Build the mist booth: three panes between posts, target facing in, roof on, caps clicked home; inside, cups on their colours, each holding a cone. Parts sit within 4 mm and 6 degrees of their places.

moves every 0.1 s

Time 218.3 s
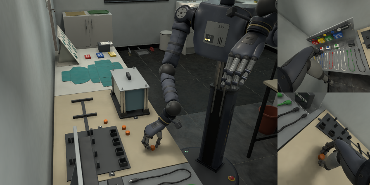C529 R519706485500600500404500472024t515527624i524566625m507566626r490540566l479539560e543644573 L573580416500600500571500571096t515512623i521394624m504394625r487393622l472396602e662564447

Rt500504500i500495500m500494500
Rt500504500i500495500m500494500
Rt500499500i500499500m500497500
Rt500506498i499497499m499498498l500500499
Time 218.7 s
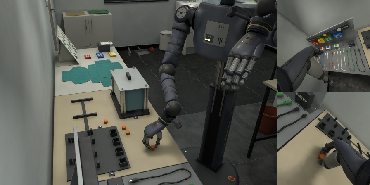C529 R519706485500600500404500472018t515528625i524562626m507561626r490540566l479539560e543644573 L573580416500600500571500571096t515512623i521394624m504394625r487393622l472396602e662564447

Rt501512496i499495498m499496497r500500497l500500498
Rl501500497
Rr500500497
Rt500509498r500500497l501501497
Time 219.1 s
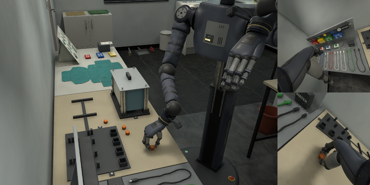C529 R519706485500600500404500472015t516531624i524562625m506561625r490540563l479539557e543644573 L573580416500600500571500571096t515512623i521394624m504394625r487393622l472396602e662564447

Rr500500497
Rm500496499r500500497l500500498
Rr500500497l500500498
R500498500
